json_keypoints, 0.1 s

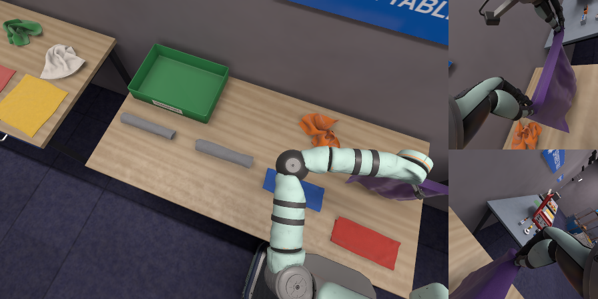R 513 -227 343, 0 0 -100, 14 -99 0, 0, tips 10 31 106, 15 39 104, 2 40 106. L 513 -4 341, 0 0 -100, -86 51 0, 0, tips 13 -31 105, 20 -43 106, 4 -43 106. Base. Camera 102 427 1122, 32 13 -94, 37 -93 0
{"right": {"points": [513.5, -226.8, 462.6, 512.0, -216.8, 342.7, 514.7, -236.6, 342.6], "thumb": [9.9, 30.7, 105.6], "index": [15.2, 38.9, 104.2], "middle": [2.3, 40.2, 106.3]}, "left": {"points": [513.8, -4.0, 461.2, 504.8, 1.3, 341.3, 522.0, -8.9, 341.2], "thumb": [13.4, -30.6, 105.3], "index": [19.5, -43.1, 105.8], "middle": [3.9, -43.1, 105.5]}, "base": [0.0, 0.0, 0.000]}

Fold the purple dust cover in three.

{"right": {"points": [506.5, -227.1, 461.1, 504.8, -217.1, 341.1, 507.7, -236.9, 341.1], "thumb": [14.7, 54.2, 96.8], "index": [16.4, 31.2, 100.7], "middle": [3.6, 33.0, 102.0]}, "left": {"points": [507.2, -3.3, 460.6, 498.2, 2.2, 340.7, 515.5, -7.9, 340.6], "thumb": [14.6, -50.6, 97.5], "index": [16.2, -29.5, 99.8], "middle": [4.0, -38.0, 102.7]}, "base": [0.0, -0.1, 0.000]}
